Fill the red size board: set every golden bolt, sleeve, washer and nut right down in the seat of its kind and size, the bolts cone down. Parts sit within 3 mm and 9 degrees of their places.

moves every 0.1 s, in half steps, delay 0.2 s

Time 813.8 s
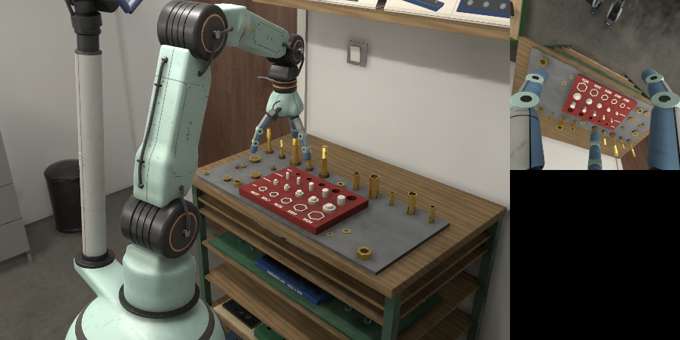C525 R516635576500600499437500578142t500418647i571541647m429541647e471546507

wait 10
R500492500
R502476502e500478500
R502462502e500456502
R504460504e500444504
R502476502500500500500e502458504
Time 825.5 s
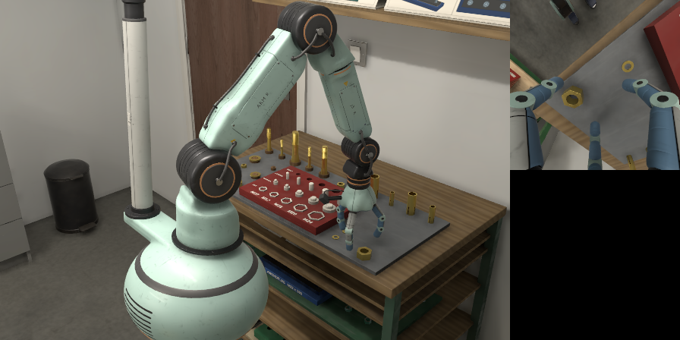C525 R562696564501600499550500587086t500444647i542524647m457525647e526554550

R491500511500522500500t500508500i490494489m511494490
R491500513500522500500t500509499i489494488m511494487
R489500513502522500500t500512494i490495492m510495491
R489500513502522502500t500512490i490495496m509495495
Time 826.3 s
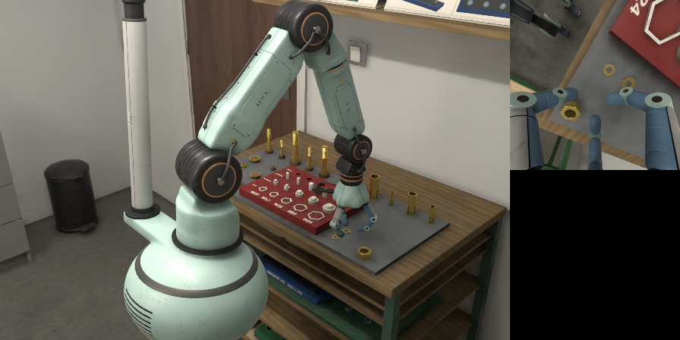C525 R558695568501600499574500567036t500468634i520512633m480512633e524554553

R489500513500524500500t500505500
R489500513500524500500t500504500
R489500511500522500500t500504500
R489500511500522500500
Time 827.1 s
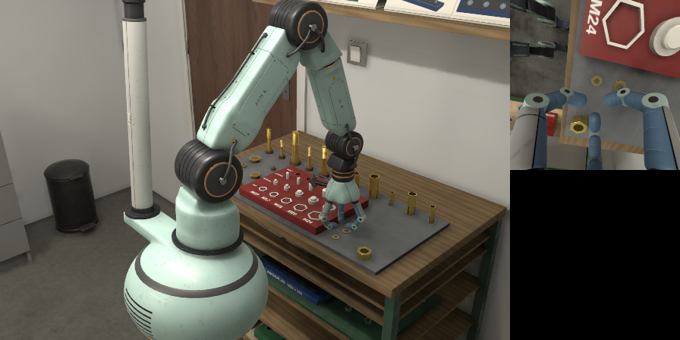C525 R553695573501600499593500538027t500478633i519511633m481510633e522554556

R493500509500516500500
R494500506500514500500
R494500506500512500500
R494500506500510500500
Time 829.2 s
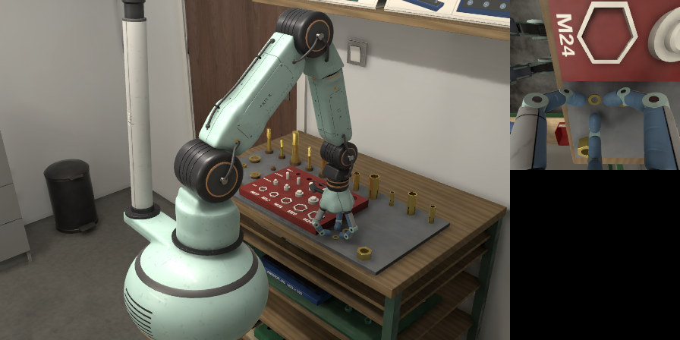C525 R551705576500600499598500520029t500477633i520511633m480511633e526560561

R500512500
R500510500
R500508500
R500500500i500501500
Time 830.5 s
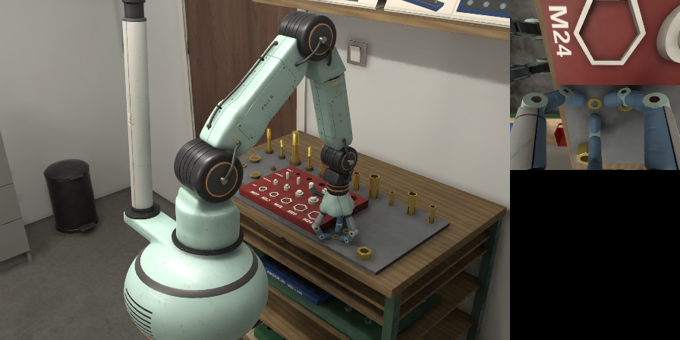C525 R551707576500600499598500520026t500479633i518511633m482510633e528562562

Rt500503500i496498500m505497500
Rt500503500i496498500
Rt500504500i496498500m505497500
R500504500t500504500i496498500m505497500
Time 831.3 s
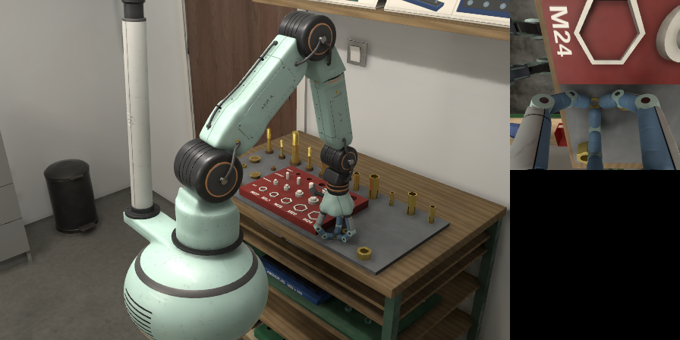C525 R551707576500600499598500520013t500484633i513507633m488507634e528562562

Rt500503498
hold
hold
R500496500502500500500
R498488500504500500500
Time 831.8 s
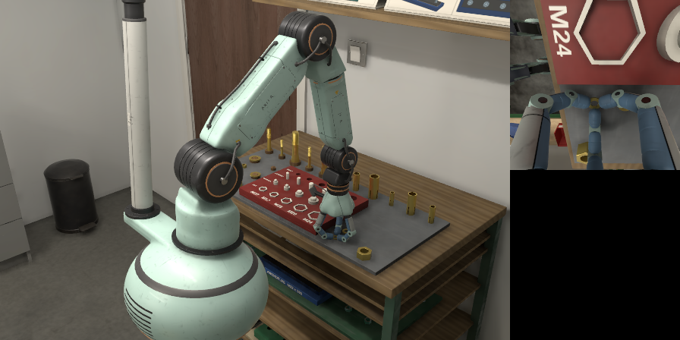C525 R551707576500600499598500520013t500484633i513507633m488507633e528562562

R496476504
R495468510500496500500
R484462529500490500500
R473460548500486500500
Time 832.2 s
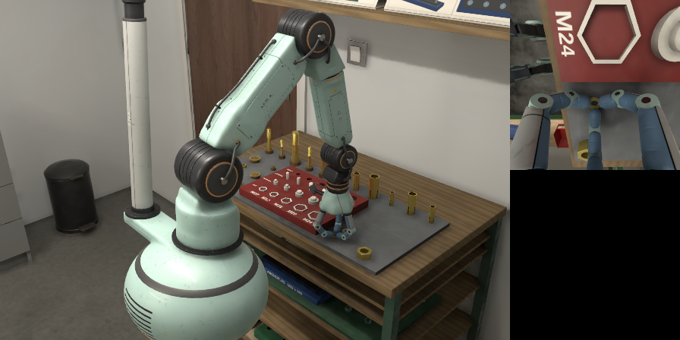C525 R550703577500600500598500520013t500484633i513507633m488507633e525558560

R461466569500480500500
R454476581500476500500
R450484590500474502500
R448492590500474502500
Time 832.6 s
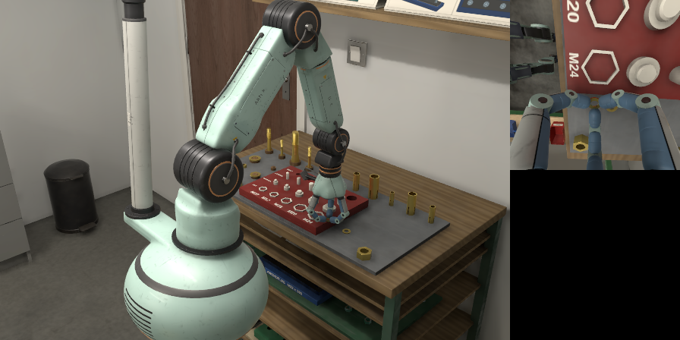C525 R544696588501600500595499532013t500484633i513507633m488507633e515554565

R446494592500472502500
R448494592502472500500
R448494592502472500500
R448494590502472502500
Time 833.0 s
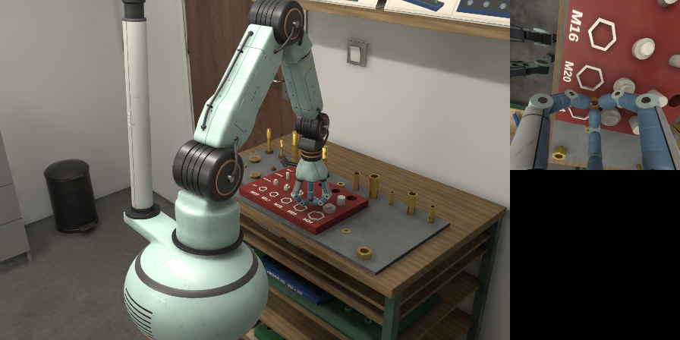C525 R533694608500600500586500551013t500484633i513507633m488507633e508556573

R448494590500472502500
R448494590500472500500
R450496588502476500500
R454496581502480502500
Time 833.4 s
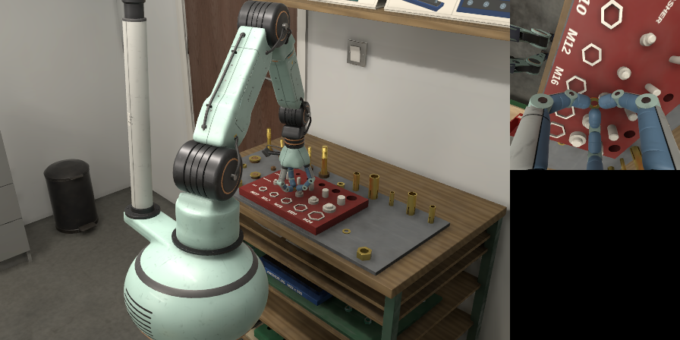C525 R522692628500600499574500568013t500484633i513507633m488507633e501560582

R463500567502484502500
R471508550502490500500
R482512531
R491514515
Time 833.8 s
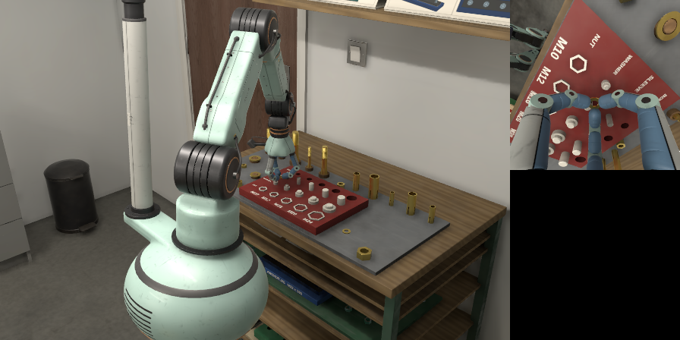C525 R513692644500600500563500577013t500484633i513507633m488507633e497565589

R498512506
R500510500
hold
hold
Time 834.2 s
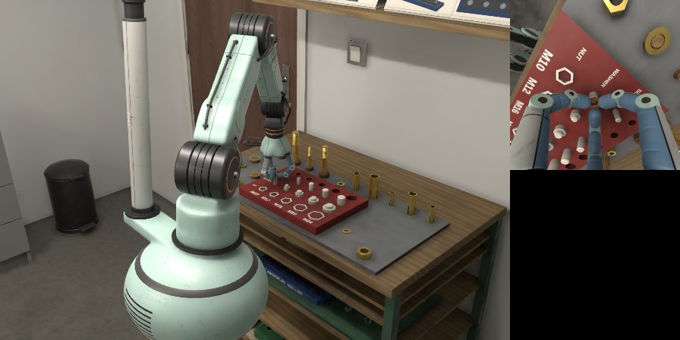C525 R511695647500600501563500578013t500484633i513507633m488507633e496567591

hold
hold
R502504498
R502506496
R502508498
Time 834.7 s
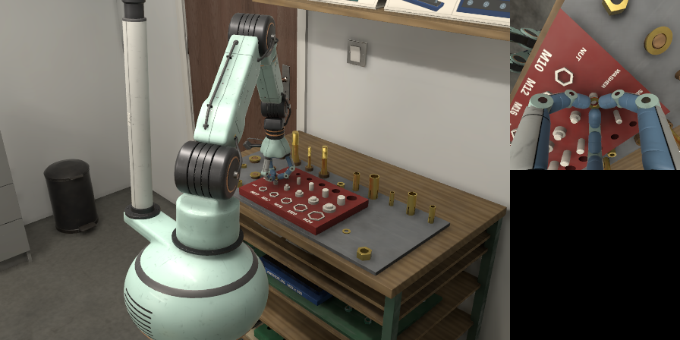C525 R511695647500600501563499578013t500484633i513507633m488507633e496567591

R500508500
R500508500
R500506500
R500506500
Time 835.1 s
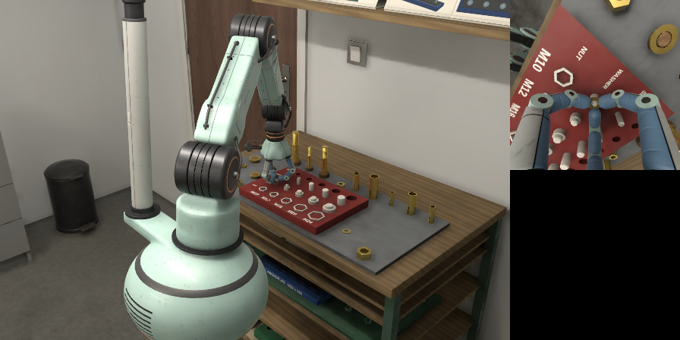C525 R511697646500600501563499578013t500484633i513507633m488507633e497568592

R500506500
R500508500
hold
R500500500
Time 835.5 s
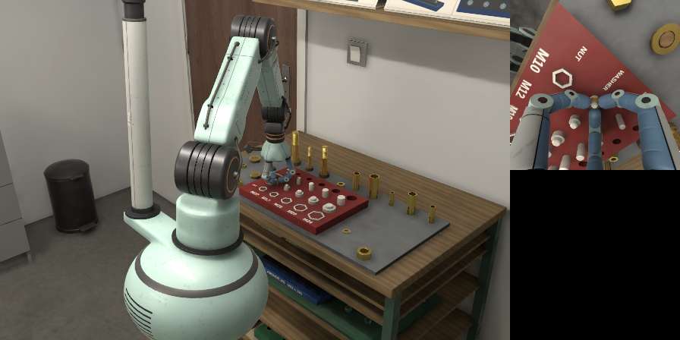C525 R511698646500600501563499578014t500484632i513507633m488507633e497568592

hold
hold
hold
hold
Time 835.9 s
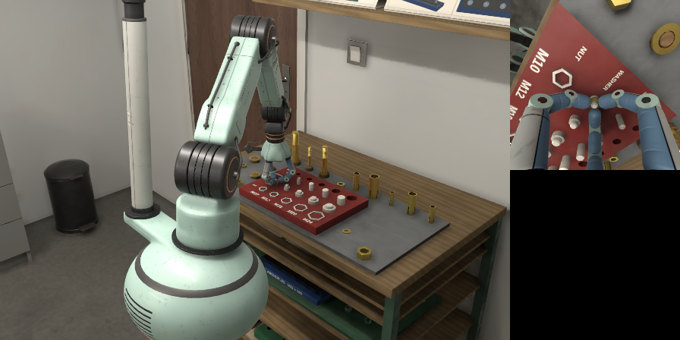C525 R511698646500600501563499578014t500484632i513507633m488506633e497568592

hold
Rt500502499i496499498m503498498
Rt500501500i499500500m501499500
Rt500499500i501501500m499501500
Rt500496500i503502500m497502500
hold
Rt500498500m496502500
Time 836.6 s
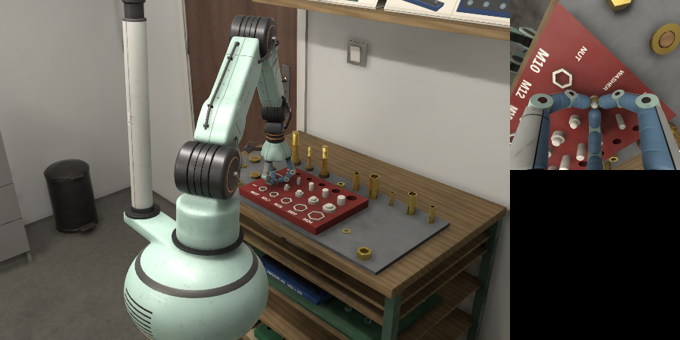C525 R511698646500600501563499578014t500484633i513507633m488507633e497568592

hold
hold
hold
hold
R500498500
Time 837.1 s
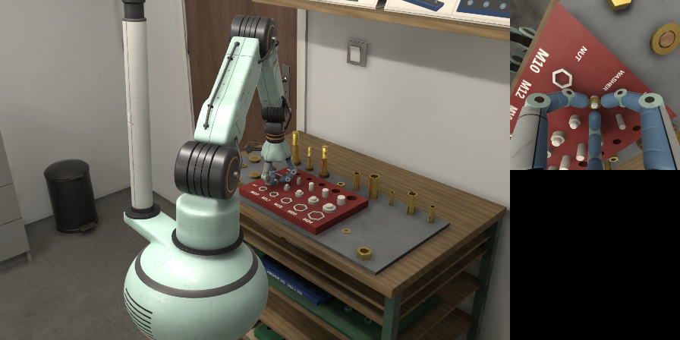C525 R511698646500600501563499578021t500481633i516509633m484509633e497568592

R500492500
R498486500t500493500i506504500m494504500
R488480505t500492500i507505500m493504500
R477476514
R456482525i504502500
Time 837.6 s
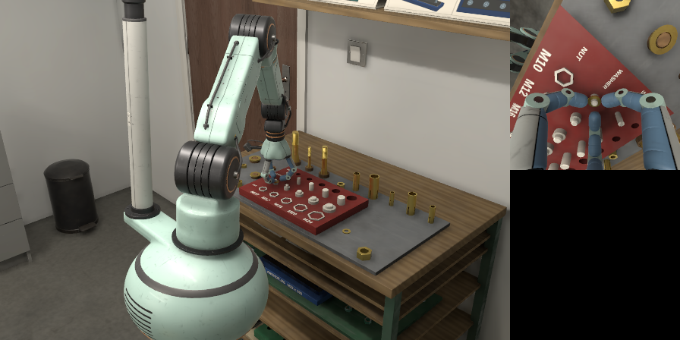C525 R510695647500600501563499578030t500476633i520511633m480511633e496567591

R436492535
R421498542m499501500
R413500546
R409502548
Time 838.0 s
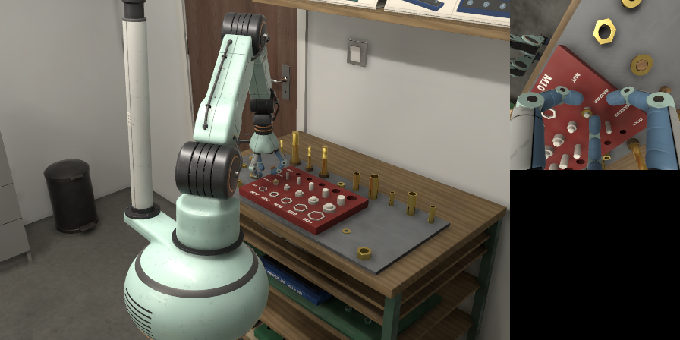C525 R498693654500600500563499578038t500473633i523513633m477513633e489567594

R409504548
R415510546
R425518541
R444528530
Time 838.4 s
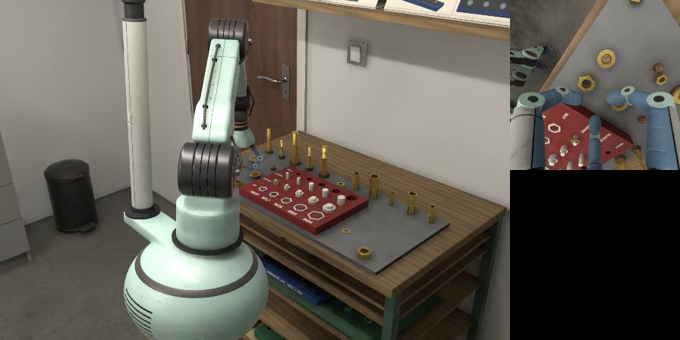C525 R479694664501600500563499578038t500473633i524513633m476514633e479573600

R463532519
R483528509
R494520504
R500514500
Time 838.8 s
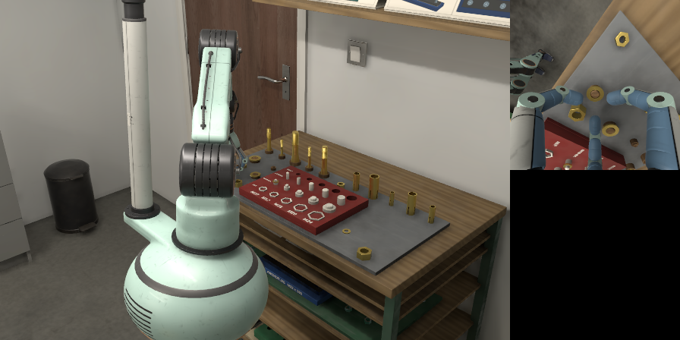C525 R470700669501600500563499578038t500473633i524513633m476514633e474579604

R500508500
hold
hold
R502502500
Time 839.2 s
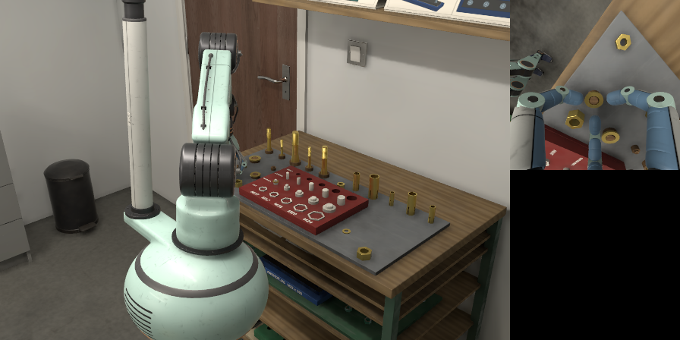C525 R470702669500600501563499578038t500473633i524513633m476514633e474580605

R502506498
R500512498
R500514500
R500514500t500505500i495498500m505497500
R500512500
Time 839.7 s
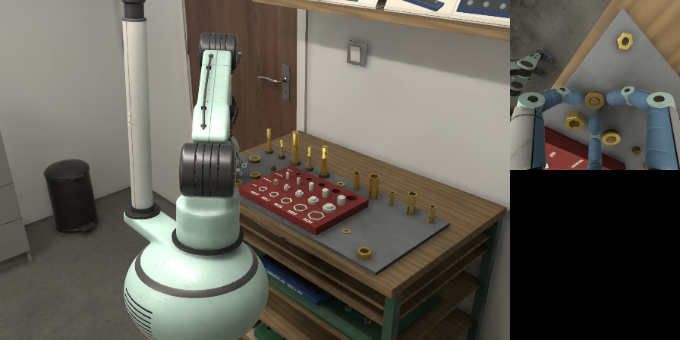C525 R470704669500600501563499578038t500473633i524513633m476514633e474582605

Rt500505500i495497500
R500502500t500503500i496497500m505497500
Rt500503500i496497500m505497500
Ri496497500m502499500
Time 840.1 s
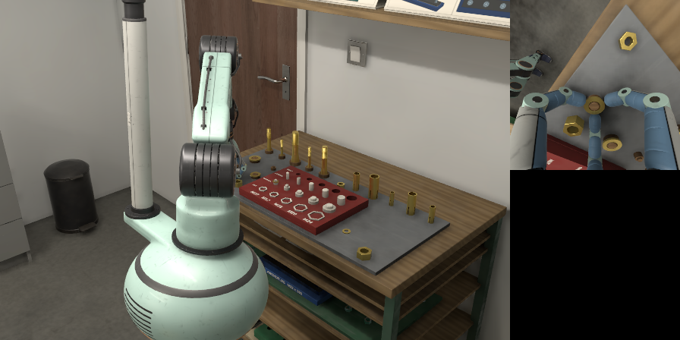C525 R470706669500600501563499578028t500478633i519511633m481511633e474583606

Rt500499500i499499499m502499499
Rt500501498i496498497m504498496
Rm504498497
Ri497499498
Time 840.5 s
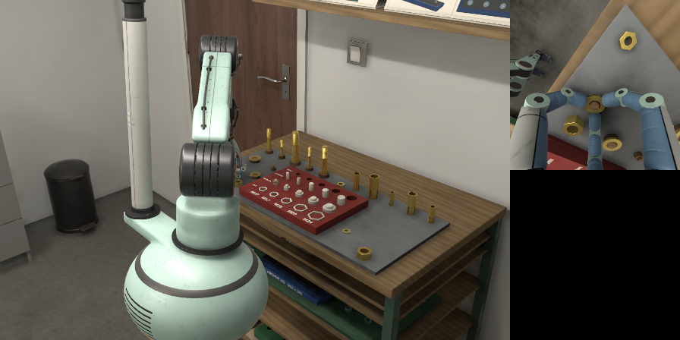C525 R470706669500600501563499578025t500478633i517510633m482510633e474582606

R500494500
R500488498m502499499
R502482498
R506476496
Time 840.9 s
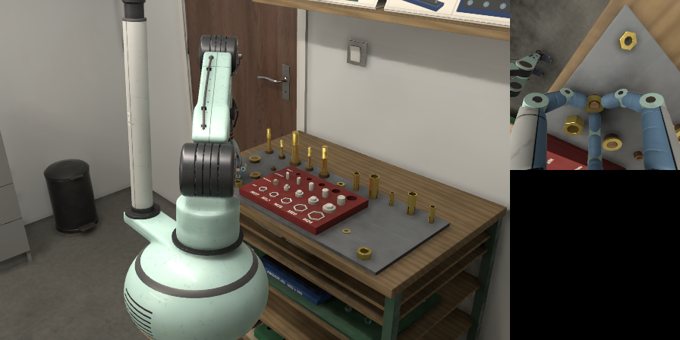C525 R470705669500600501563499578023t500479632i516509632m483509632e474581605

R519468489
R536464475500502500500
R559470458498506500500
R576478445498508500500
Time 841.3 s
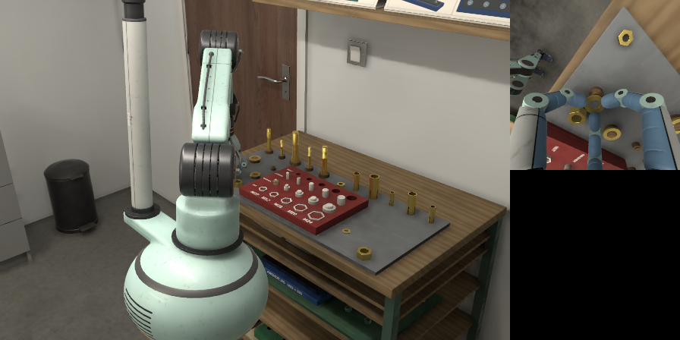C525 R473699667500600501563499578023t500479632i516509632m483509632e476575602

R586486438498508500500
R588490438500508500500
R588492438500508500500
R590492436498508500500i498498499m502498499
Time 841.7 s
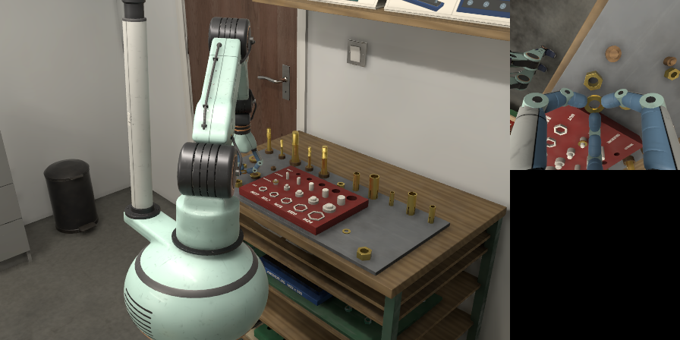C525 R489695655500600500567500574023t500479632i516509632m483509632e486567594

R590492436498508500500
R588492438500508498500
R586494438500508498500
R586494440498508498500t500501500
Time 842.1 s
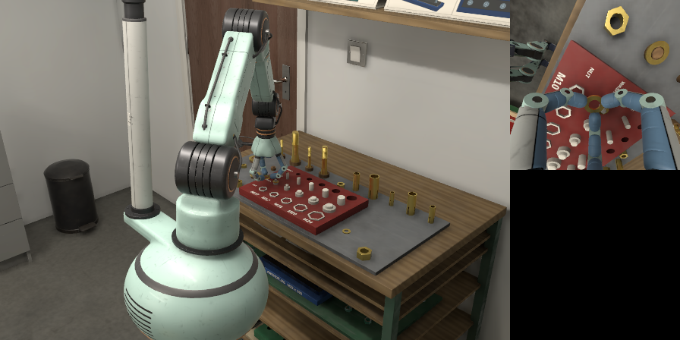C525 R508693641499600501572500570023t500479632i516509632m483509632e496562587

R575498449498506500500i499499499
R555504460i498498499
R536512475500502498500i499499499m501499500
R517516487
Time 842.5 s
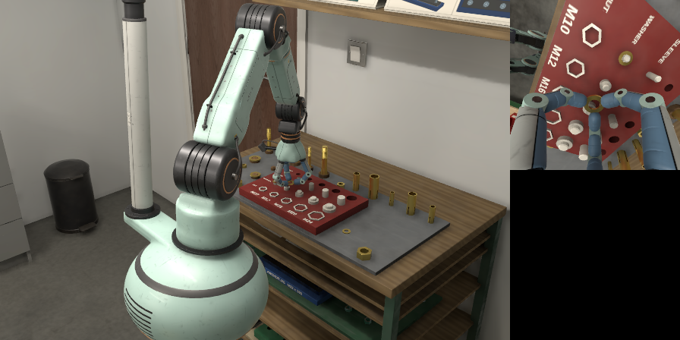C525 R525692629499600501575500566023t500478632i516509632m484509632e504560581

R506514496
R502508500
hold
hold
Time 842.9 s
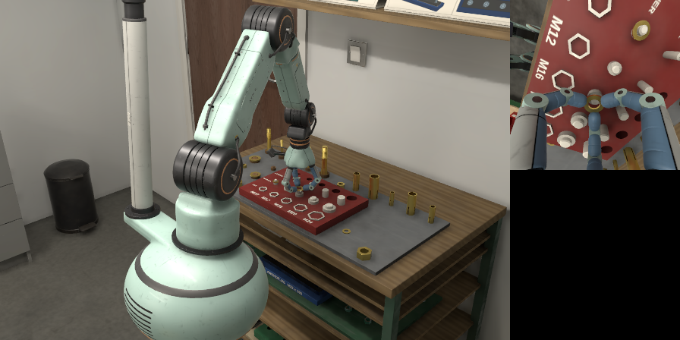C525 R529695626500600501575500566023t500478632i516509632m483509632e506561581

hold
R500502500
R502504502
R504506502
R502508500
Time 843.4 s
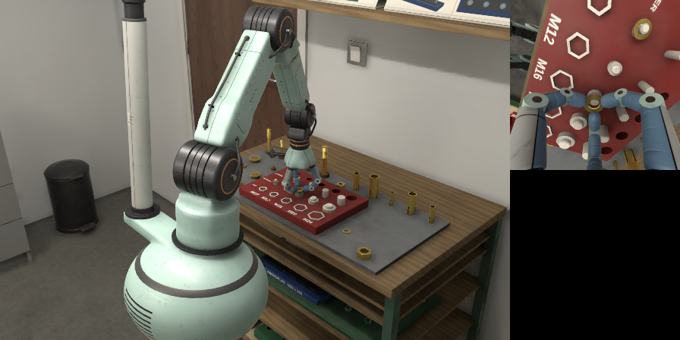C525 R529695626500600501575499566023t500478632i516509632m483509632e506561581

R500508500
R500508500
R500508502t500503499i498498499m503499498
R500506502m503499499
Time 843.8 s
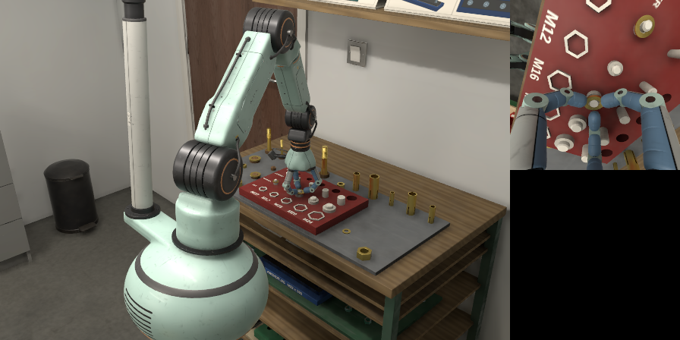C525 R529697626500600501575500566023t500479632i516509632m484508632e507562582

R500506500
R502508500m500500501
R500500500i497498499m500500501
hold
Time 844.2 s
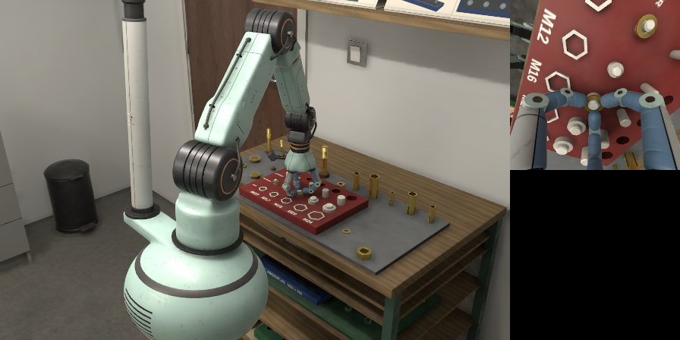C525 R529698626500600501575499566021t500479632i517508632m487507630e507563583

hold
hold
Rt500503498
hold
Rm499499501
